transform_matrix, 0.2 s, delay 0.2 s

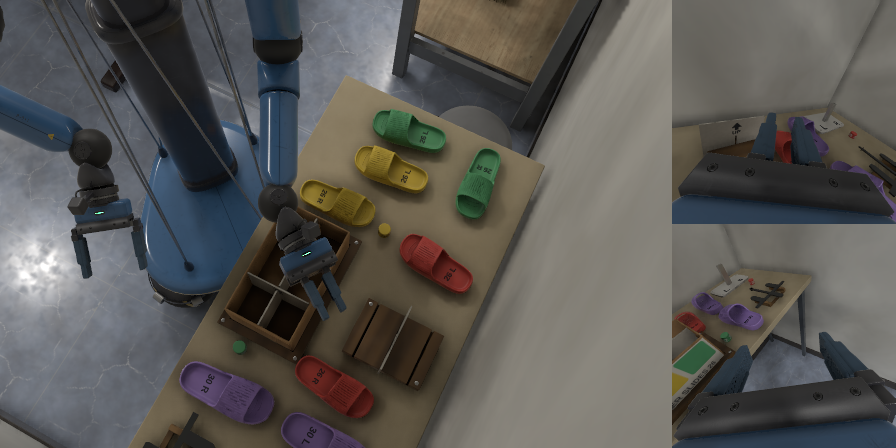R 316 -224 145, 85 -22 -47, -26 -97 0, 94. L 562 116 172, 99 6 -10, 6 -100 7, 24. Base. Camera 779 24 1367, -29 13 -95, 41 91 0
right matrix: 0.453 -0.257 0.854 0.316 -0.124 -0.967 -0.225 -0.224 0.883 -0.004 -0.470 0.145; gripper: 0.094
left matrix: 0.093 0.062 0.994 0.562 0.074 -0.996 0.056 0.116 0.993 0.068 -0.097 0.172; gripper: 0.024
base: 0.000 0.000 0.000

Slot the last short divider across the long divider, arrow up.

right matrix: 0.453 -0.257 0.853 0.316 -0.124 -0.966 -0.225 -0.224 0.883 -0.004 -0.470 0.145
left matrix: 0.063 -0.213 0.975 0.597 -0.066 -0.976 -0.209 0.144 0.996 -0.052 -0.076 0.172
